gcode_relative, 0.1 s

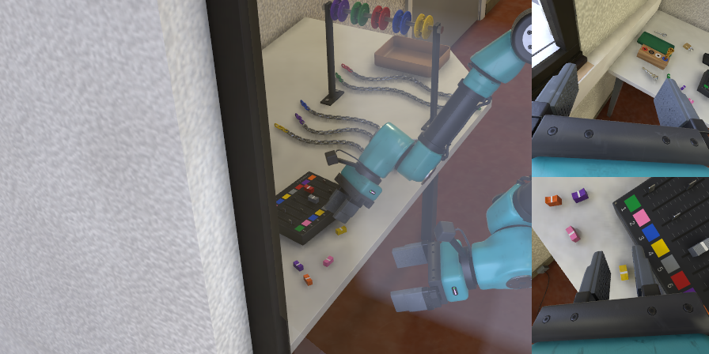R 833 -2 61, 50 53 -69, 72 -69 -2, 30. L 589 407 286, 94 22 -26, 23 -97 0, 94. Camera 343 1429 1261, 34 -74 -58, -93 -36 -8

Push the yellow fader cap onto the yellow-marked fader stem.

T1 G91 G1 X-0.4 Y0.4 Z-0.9 A0.2 B-0.1 C0.6 S29.5
